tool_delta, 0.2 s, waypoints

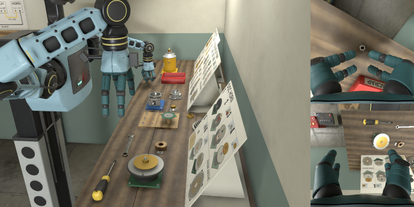R -98 291 673, 0 100 0, 13 0 99, 112, tips 19 -66 131, 19 66 131, -19 66 131, -19 -66 131. L -60 622 1714, 0 100 0, -31 0 95, 23, tips 19 19 109, 19 -19 109, -19 -19 109, -19 20 109. Base. Camera 644, -1 41 91, 100 3 0

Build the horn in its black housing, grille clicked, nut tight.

R500500500500500500500t500500500i500500500m500500500r500500500 L500502506500500489501t500500500i500500500m500500500r500500500 B500500500
